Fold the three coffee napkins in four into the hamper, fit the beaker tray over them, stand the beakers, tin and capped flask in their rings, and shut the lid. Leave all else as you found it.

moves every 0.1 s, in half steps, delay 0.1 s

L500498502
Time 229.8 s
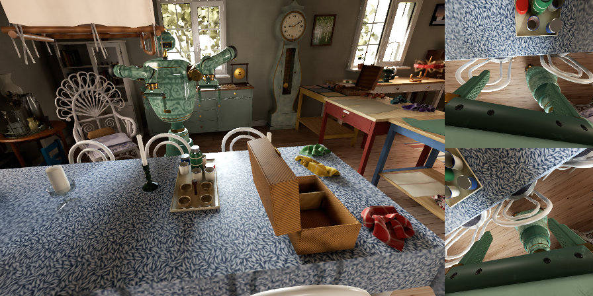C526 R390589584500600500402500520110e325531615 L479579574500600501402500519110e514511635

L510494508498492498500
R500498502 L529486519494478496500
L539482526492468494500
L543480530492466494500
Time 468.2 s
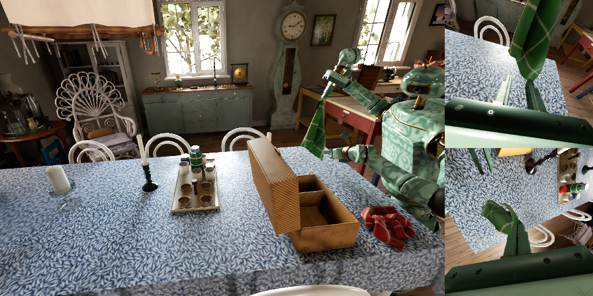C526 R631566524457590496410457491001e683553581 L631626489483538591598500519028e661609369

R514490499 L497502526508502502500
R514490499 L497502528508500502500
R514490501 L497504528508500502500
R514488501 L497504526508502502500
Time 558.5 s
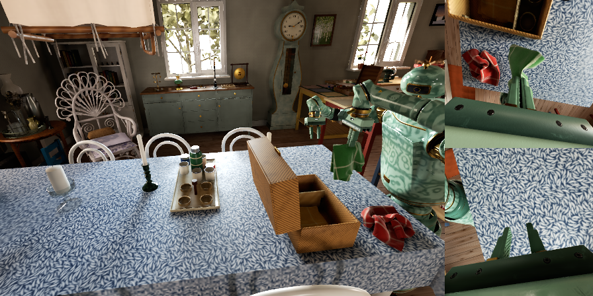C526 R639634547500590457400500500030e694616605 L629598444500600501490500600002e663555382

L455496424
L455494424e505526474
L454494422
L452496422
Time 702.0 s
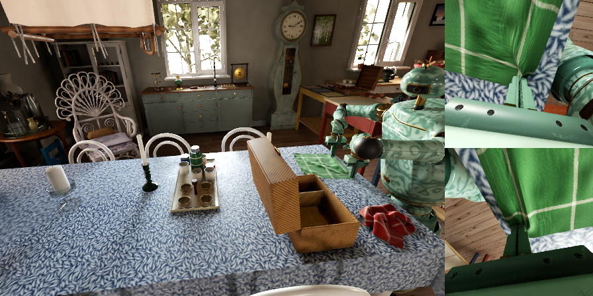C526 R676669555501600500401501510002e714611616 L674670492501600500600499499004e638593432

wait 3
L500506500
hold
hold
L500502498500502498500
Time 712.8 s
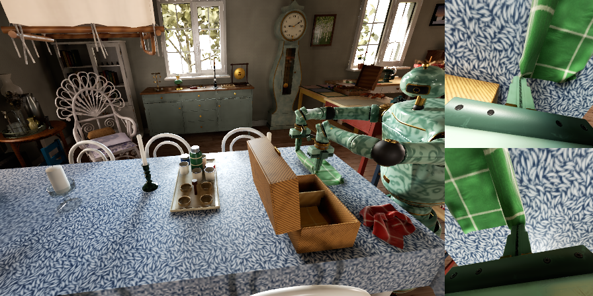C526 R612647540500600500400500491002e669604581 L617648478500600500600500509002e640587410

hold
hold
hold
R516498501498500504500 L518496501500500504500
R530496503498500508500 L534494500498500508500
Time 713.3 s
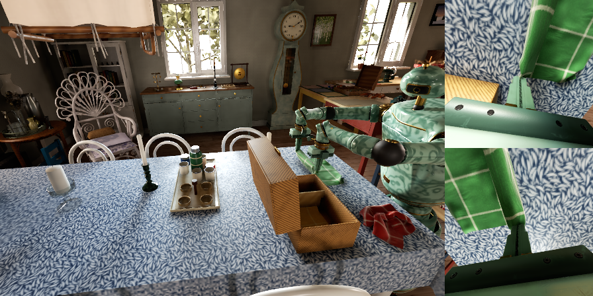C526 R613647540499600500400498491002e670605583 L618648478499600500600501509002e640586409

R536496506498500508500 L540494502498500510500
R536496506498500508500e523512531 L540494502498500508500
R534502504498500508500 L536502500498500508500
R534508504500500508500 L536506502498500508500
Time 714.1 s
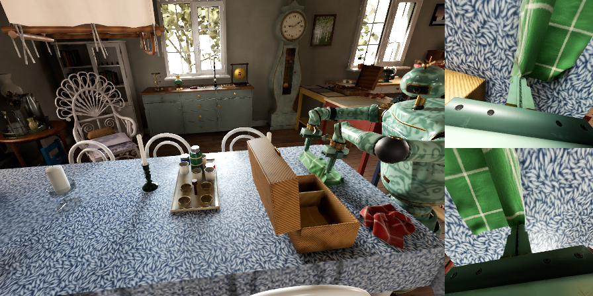C526 R627649541485599498402485491002e681610596 L633650479485599499598515509002e640583408

R530516505498500508500 L530516503498500508500
R528522503500500508500 L528522503498500508500
R528524503500500508500 L528524503498500508500
R528524503498500508500 L528524503500500508500
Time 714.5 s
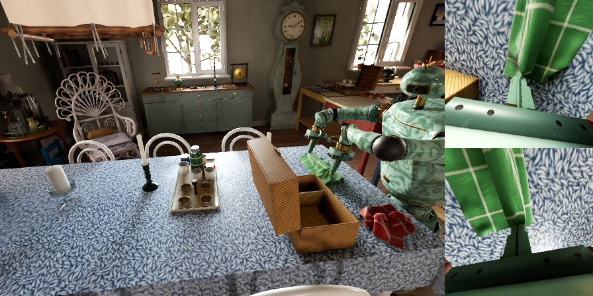C526 R633654542479598498403479491002e687614600 L640654480479598498597521509002e640583411

R526524503498500508500 L528524503500500508500
R524524501500500506500 L526524503498500508500
R522522501500500506500 L522522501498500506500
R518520501498500506500 L518520501500500504500
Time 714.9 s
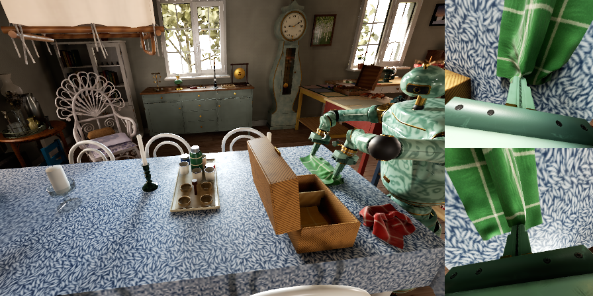C526 R638658542474597498404474491002e691617602 L644659480474597497596526509002e639584415

R516518501 L514520501500500504500
R514518501500500504500 L514520501500500504500
R514520501500500504500 L514520501500500506500
R516518501500500504500 L514518501
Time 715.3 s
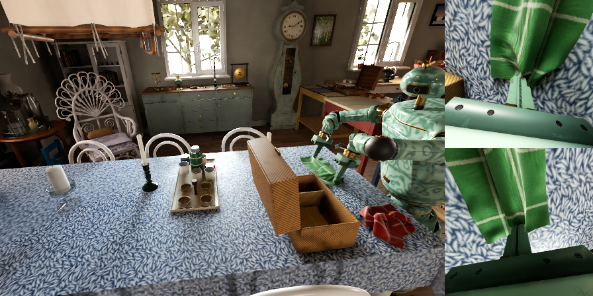C526 R642663543470595497405470491002e696620604 L648664481471596498595530509002e638587419

R516514501 L516514501
R514508501500500502500 L516508501500500502500
R514506501 L516506499
R516506501 L516504499
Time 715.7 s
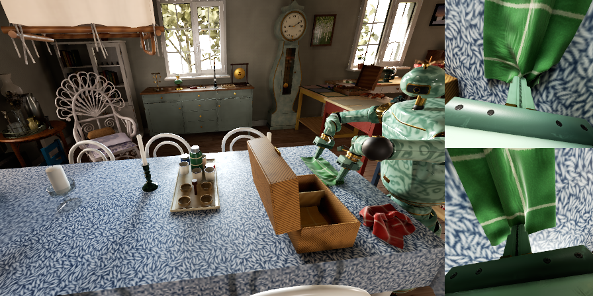C526 R644666543469595497405469491002e698622605 L651666481469595498595531509002e638588421

R516506501 L514506501
R514504501 L514506501
hold
R504500500
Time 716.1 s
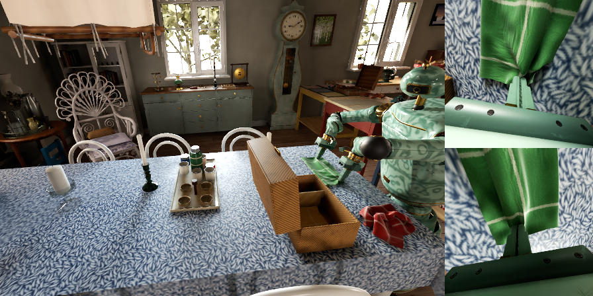C526 R647667543469595497405469492002e700622606 L654667481469595498595531509002e638589423

hold
hold
R502500500501500488500 L502498500499500488500
R502500500501500476500 L502498500501500476500
R502500500503500472500 L500498500503500472500
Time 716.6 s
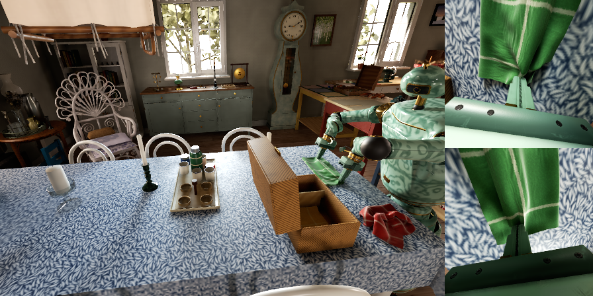C526 R648667543475597498404475491002e698621605 L654667481475597497596525509002e638590420

R502498500503498472500 L502498502505500472500
R502496502503500472500 L504496502503500472500
R502498500503500472500 L502496500503500472500
R502500500503500470500 L500500500503500472500
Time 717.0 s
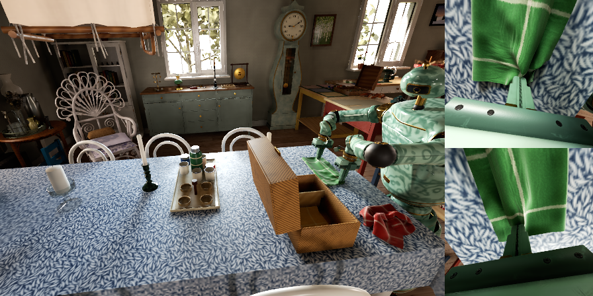C526 R648667543495600499400495491002e691617602 L654667481496600499600504509002e639593413

R502502500505500468500 L500504500505500470500
R500504500505500468500 L500504500505500468500
R498504500503500470500 L500504498503500470500
R500502500501500482500 L500500500501500480500
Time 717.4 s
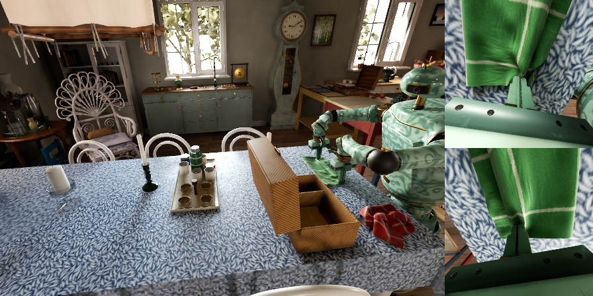C526 R648667543519598501402519491002e683614597 L654668481519598502598481509002e639598410

hold
R502498500
hold
hold
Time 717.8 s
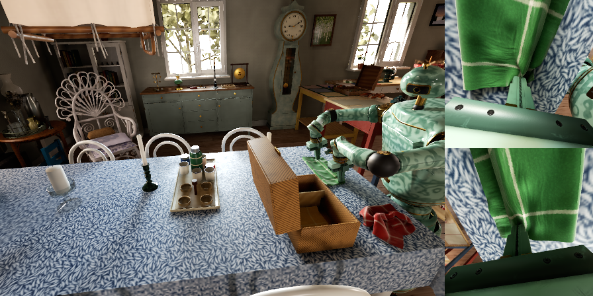C526 R648667543524597501403524491002e683614596 L654668481524597502597476509002e639598410

R502500500500500504518 L502500498500500504518
R502498502500500508500 L502500498500500508500
R504498502500500510500 L504500498498500510500
R504498500500500510500 L504500500498500510500
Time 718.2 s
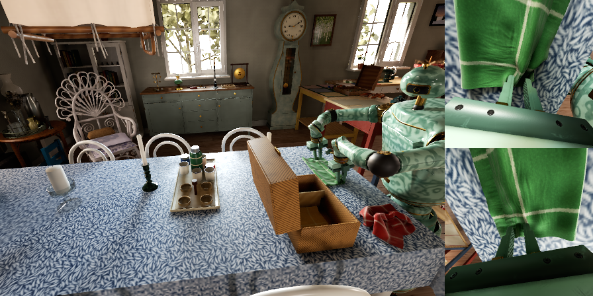C526 R648667543521598502403521491020e684614597 L654668481522598502597478509020e639598409

R508498502500500508500e512510509 L508500500500500510500
R514498501498500508500 L514500499500500508500
R518500503498500508500 L518500499498500508500
R518500503500500508500 L518498499498500508500
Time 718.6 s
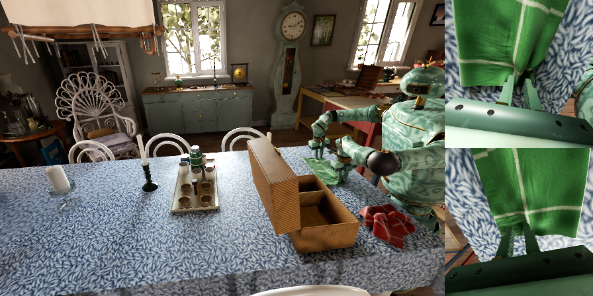C526 R649667544515599501402515491020e686615599 L656668481515599502599485509020e639597410

R516500503500500508500 L518498499498500508500e498500506
R516500503498500508500 L516500499500500508500
R516500503498500508500 L518500501500500508500
R516500503498500508500 L518500501498500508500
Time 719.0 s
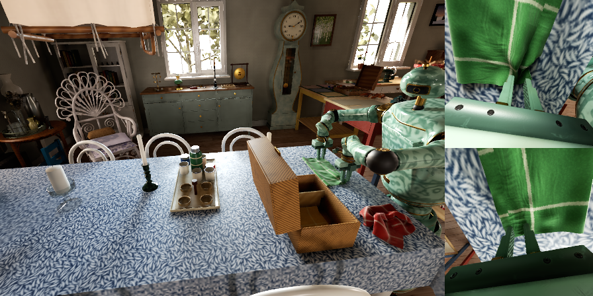C526 R653667544509600501401509491020e690616602 L659668481509600501599491509020e639596412

R516500503 L518500499498500506500
R518500503500500502500 L516500499
R518500501500500502500 L518500499500500502500
R518500501500500502500 L518500501500500504500
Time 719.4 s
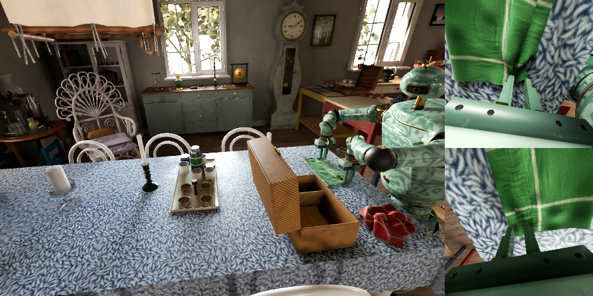C526 R657668545504600501400504491020e695617605 L663668481504600500599496509020e638595414

R516500503500500504500 L518498501
R516500503 L516500499500500502500
R518498503500500502500 L516500499500500502500
R518498503500500502500 L518500499498500502500
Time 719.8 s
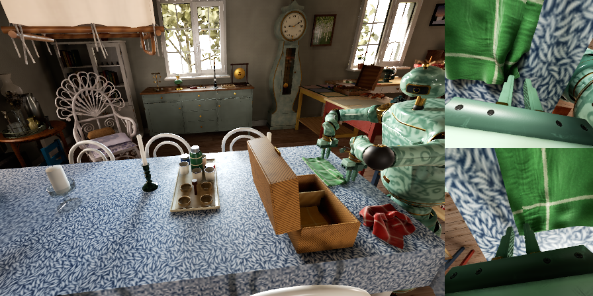C526 R660668546502600501400502491020e697617606 L666668481502600501600498509020e638594416

R516500503 L518500501498500504500
R516498501498500502500 L516496501
R512482501 L512482499
R508466502 L510468500
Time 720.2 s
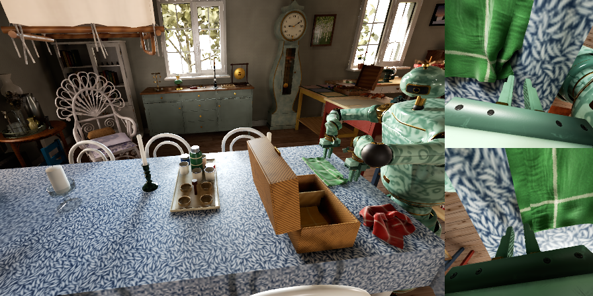C526 R663668546500600500400500491020e700616608 L670668481500600500600500509020e638593419

R506460500 L508460500
R504460500502502500500 L504460500
R490460500502510500500 L492460498
R474460499500518500500 L478460495
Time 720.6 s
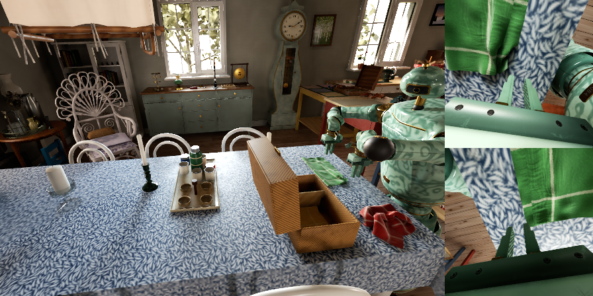C526 R664659546500600501400500493020e698610609 L671659481500600500600500509020e639585418

R466460498500522500500 L472462493
R466460498500524500500 L470462493
R466460500500524500500 L472460493
R468464499500520500500 L474462493
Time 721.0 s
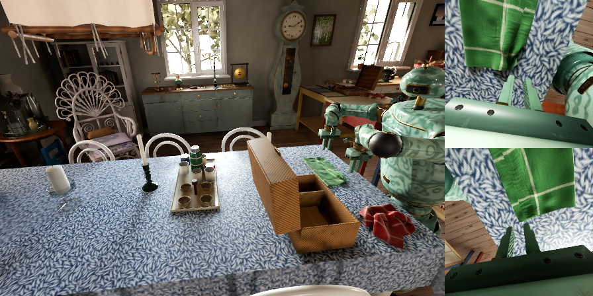C526 R657650546500600500400500509020e693603607 L664651480500600500600500509020e640579413

R482478499500512500500 L484478495
R494492498 L494492498
R500498500
hold
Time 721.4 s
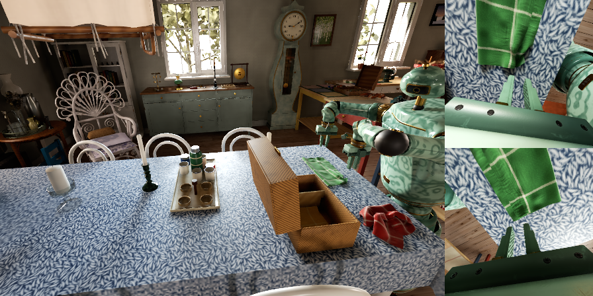C526 R654646546500600500401500517020e692601606 L661647479500600500600500509020e641578411

R502500500500502500520 L500500500500498500511
R496500500500514500500 L496502500500486500500
R492500502500526500500 L492502500500472500500
R488500501500530500500 L490502498500466500500
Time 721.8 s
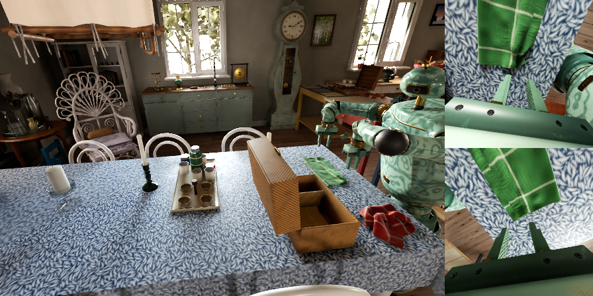C526 R653647546500600500402500521040e692601606 L661647479500600500599500513031e641577411

R488502501500530500500 L488502499500466500500e502496498
R490502500500530500500 L488502501502466500500e502498496
R490500502498532500500 L490504500502466502500e502496500
R488500503498532500500 L490502498500466502500e502494500
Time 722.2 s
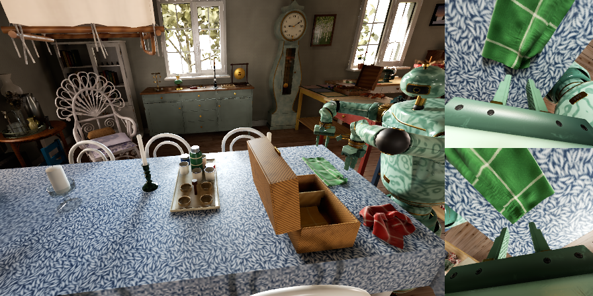C526 R650647547501600500411501545040e691599606 L658648479500600500591500541031e641576411

R488500503500532500500 L490502500500464500500
R488500501500530500500e494502494 L488502501500464500500
R490500500500530500500 L488504501500466500500
R490502500500530500500 L490502500500466500500
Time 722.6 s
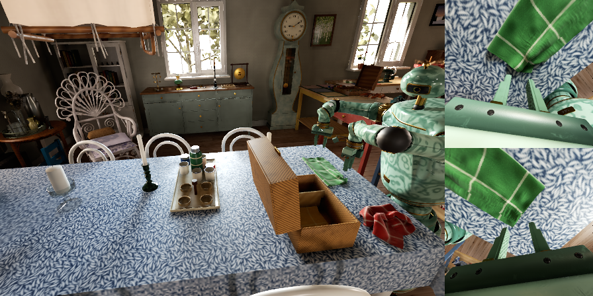C526 R648647547501600499422501563040e690599605 L656649479499600500579501561031e642575411

R490502500500530500500 L490502500502466500500
R492500500498530500500 L488504501502466500500
R494500500498528500500 L486508501500466500500
R494500500500526500500 L488508501500466500500
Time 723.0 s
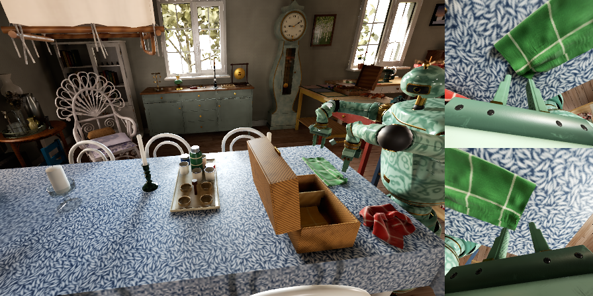C526 R646648547501600499438502579040e689598605 L653650480500600500561500579031e642573411

R496500498500526500500 L488508503500466500500
R496500498498526500500 L486508501500464500500
R496502500498526500500 L488508501500464500500
R496502500498528500500 L488508503502466500500
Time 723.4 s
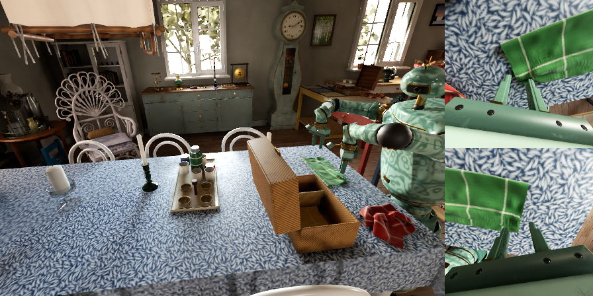C526 R644648547501600497457503590040e689597604 L650652480500600500535500594031e642572412

R496500498500528500500 L486508501500466500500
R494500498500526500500 L488508501500466500500
R494500498498526500500 L488508503500466500500
R496500500498528500500 L488510503500466500500
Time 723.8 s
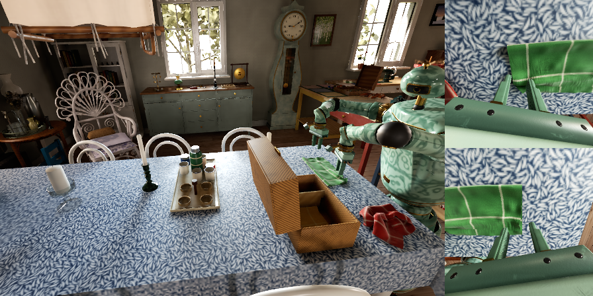C526 R643649547501600497474503597040e689596604 L647654480500600500513500599031e642572413

R496500500498526500500 L488512503500468500500
R498500500500516500500 L490532500500480502500
L492554502
L496554502
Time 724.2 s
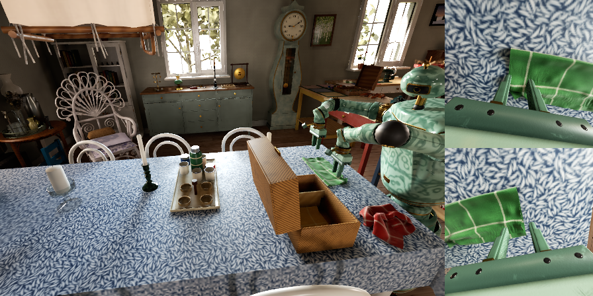C526 R642649547500600496491504600040e689596604 L644658481500600499491501600031e642572415

L500540500
L502520498
hold
L500498500
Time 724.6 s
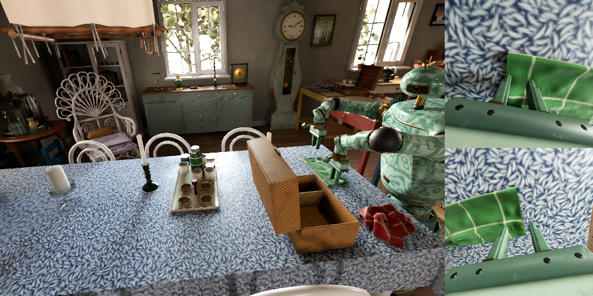C526 R642649547500600496491504600040e689596604 L644667481500600499491501600031e640578417

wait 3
L502500500
L502504500
L500508500
L500508500
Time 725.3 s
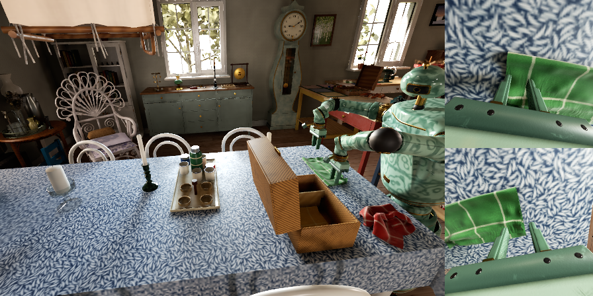C526 R642649547500600496491504600040e689596604 L644668481499600499491501600031e640579417

L502506500500498498500
L502506500
L500506500
L500508500
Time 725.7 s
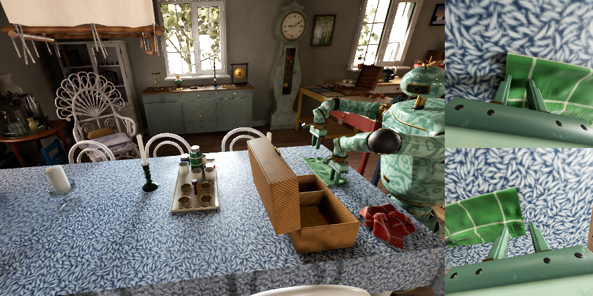C526 R642649547500600496491504600040e689596604 L644670481500600499491501600031e640580417

L500508500
L500498500
hold
L500500500
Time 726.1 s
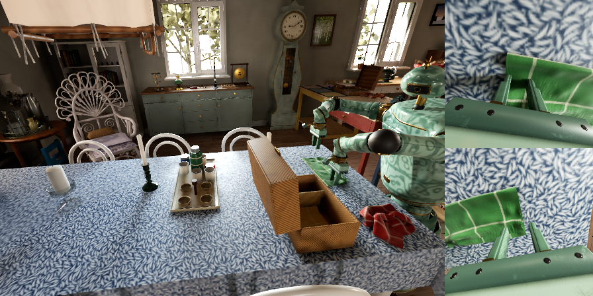C526 R642649547500600496491504600040e689596604 L644670481500600499491501600031e640580418

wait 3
L502500500
L502502500
hold
L500504500502502500500
hold
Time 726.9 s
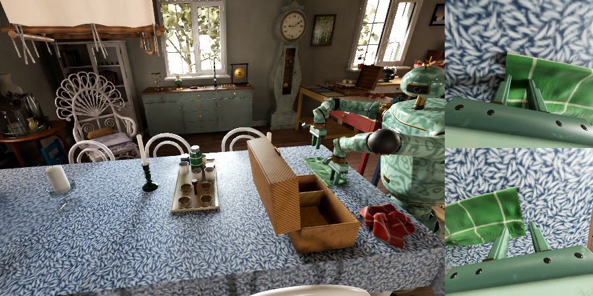C526 R642649547500600496491504600040e689596604 L644670481500600499491501600031e640580418

hold
hold
hold
L502506500500498502500
hold
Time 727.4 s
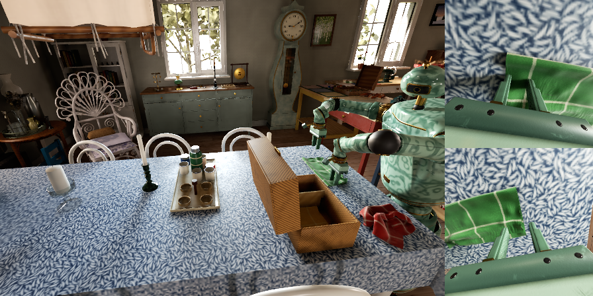C526 R642649547500600496491504600040e689596604 L644670481500600500491500600031e640581417

L500504500
L500504498500500500500
hold
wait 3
L502506500498500500500
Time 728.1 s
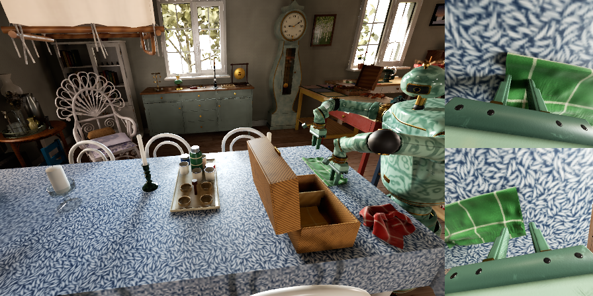C526 R642649547500600496491504600040e689596604 L644670481500600499490501600031e640580418

hold
L502504498498502500500
hold
hold
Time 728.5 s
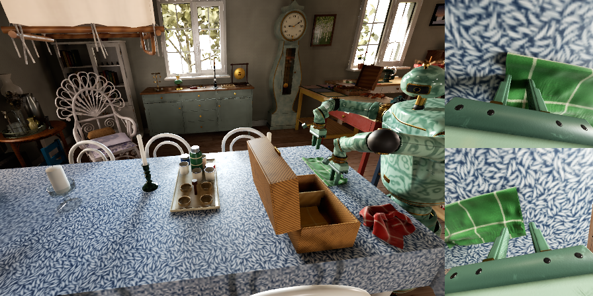C526 R642649547500600496491504600040e689596604 L644670481499600498491502600031e640580418

hold
L502506500500500498500
hold
hold
L502504500502500500500
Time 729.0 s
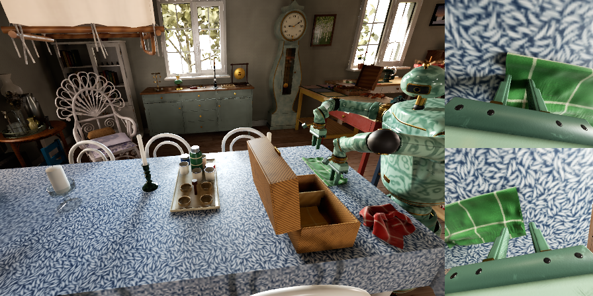C526 R642649547500600496491504600040e689596604 L644670481500600498491502600031e640580418

hold
hold
hold
L502504500500500498497
hold
